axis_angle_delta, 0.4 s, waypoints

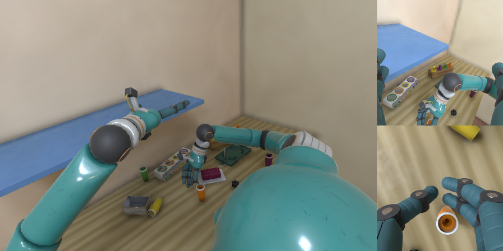R 449 -144 139, 18 40 -90, 89 -46 -2, 4, tips 0 -11 146, 12 10 147, -12 10 147. L 394 -39 536, 43 -89 -11, -88 -45 13, 126, tips 0 75 145, 12 -74 147, -12 -74 147. Base. Camera -47 300 745, 63 -63 -45, -74 -66 -12

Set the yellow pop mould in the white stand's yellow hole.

right position: 2.6 2.6 -0.3; rotation: -0.26 0.19 -0.95 8.9; gripper: 8.4; thumb: 0.0 -4.4 0.0; index: 0.0 4.3 0.0; middle: 0.0 4.3 0.0
left position: -0.1 0.0 0.1; rotation: -0.04 0.79 0.62 0.2
base: 0.0 0.0 0.0
